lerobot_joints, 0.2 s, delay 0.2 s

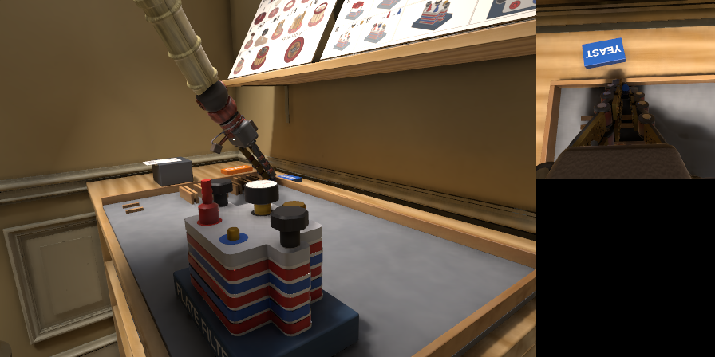R joints -45 69 27 39 -56 25 84, 718 563 52, 57 9 -81, 16 -99 0, 10. Torso joints 426. Camera 350 -313 252, 38 90 -23, 92 -39 -4
{"j1.pos": -45.4, "j2.pos": 69.4, "j3.pos": 27.1, "j4.pos": 38.7, "j5.pos": -55.8, "j6.pos": 24.5, "j7.pos": 84.2, "grip.pos": 8, "t1.pos": 426.4}

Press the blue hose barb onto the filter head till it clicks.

{"j1.pos": -45.3, "j2.pos": 65.9, "j3.pos": 26.7, "j4.pos": 42.1, "j5.pos": -51.1, "j6.pos": 26.6, "j7.pos": 84.1, "grip.pos": 5, "t1.pos": 426.4}
